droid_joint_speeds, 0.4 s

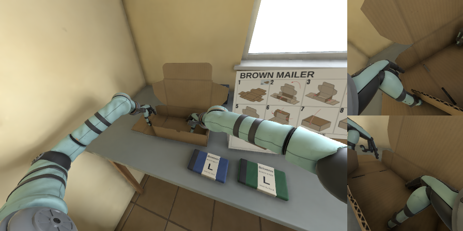R joints 103 10 -89 55 90 -32 64, 588 224 15, -17 44 -88, 88 47 7, 81, tips 12 -11 103, 18 88 105, 4 90 105. L joints 26 68 1 101 83 -78 61, 562 422 34, 7 -26 -96, -96 -27 0, 50, tips 15 2 105, 13 -84 105, 5 -37 63. Torso joints 144. Base. Head 29 28. Camera 205 44 461, 63 42 -65, 46 -88 -12

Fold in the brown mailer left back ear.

[0.00, 0.00, 0.00, 0.01, 0.00, 0.00, 0.01, 0.10, 0.003, 0.002, 0.001, 0.000, 0.000, 0.000, 0.000, 0.000, 0.000, 0.33, -0.07, -0.05, -0.69, 0.50, -0.06, -0.75, 0.28, -0.007, 0.017, -0.003, 0.000, -0.008, -0.003, 0.000, 0.000, 0.000, 0.000, 0.000, 0.000, 0.000, 0.00, 0.00]
